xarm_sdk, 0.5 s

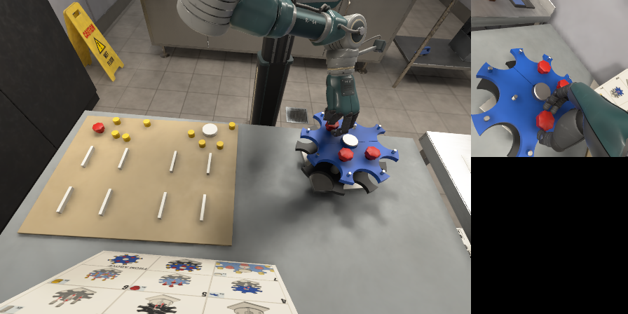R 411 5 155, -9 -1 -100, 99 6 -9, 36, tips 15 20 125, 25 70 125, 7 71 125, -10 42 56, -22 41 51. Base. Camera 808 -357 611, -58 13 -81, 17 98 4
arm.set_servo_cartesian([410.5, 5.4, 155.5, -174.8, 0.3, 93.5])
arm.set_gripper_position(316)
arm.move_thumb(14.6, 19.9, 124.7)
arm.move_index(24.7, 70.2, 125.5)
arm.move_middle(6.5, 71.0, 125.3)
arm.move_ring(-9.9, 42.3, 56.4)
arm.move_little(-22.1, 41.3, 51.1)
base.move(0.0, 0.0, 0.0)

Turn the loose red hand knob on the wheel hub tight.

arm.set_servo_cartesian([409.6, 4.7, 154.6, -174.2, 0.3, 153.3])
arm.set_gripper_position(348)
arm.move_thumb(14.6, 18.9, 124.7)
arm.move_index(23.7, 73.4, 125.5)
arm.move_middle(6.5, 73.7, 125.3)
arm.move_ring(-9.8, 40.6, 64.0)
arm.move_little(-21.3, 39.6, 57.4)
base.move(-0.1, 0.0, 0.0)
